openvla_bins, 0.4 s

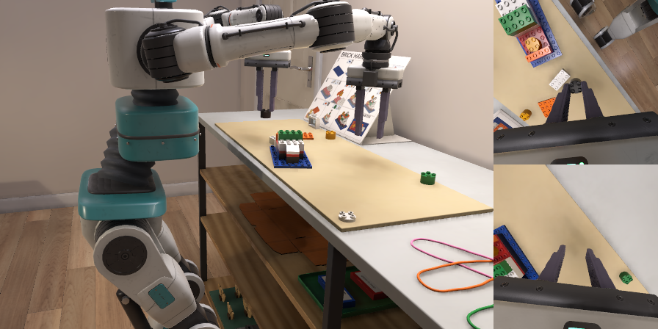R 318 -85 1163, -1 96 29, 85 17 -51, 45. L 58 -173 1342, -2 95 30, -97 -9 22, 25. Base. Camera 1204, 1 -96 -29

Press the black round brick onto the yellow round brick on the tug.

128 128 128 128 128 128 90 164 147 55 129 91 116 27 128 128 128
